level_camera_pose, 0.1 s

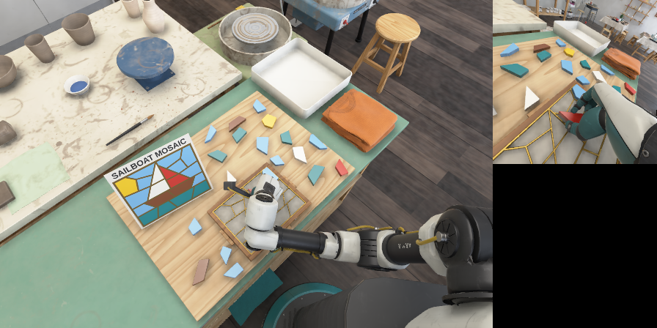R 21 869 383, -24 96 16, 49 -3 87, 8, tips 15 30 124, 15 61 125, 7 45 63, -10 43 56, -22 42 51. Base. Camera 924, -1 87 49, 100 1 0
R505717346476596516549497587008t500500500i500500500m500500500r500500500l500500500 B500500500

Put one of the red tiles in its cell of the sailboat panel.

R505719346477596517549497587000t501513497i502488496m500499500l501499501
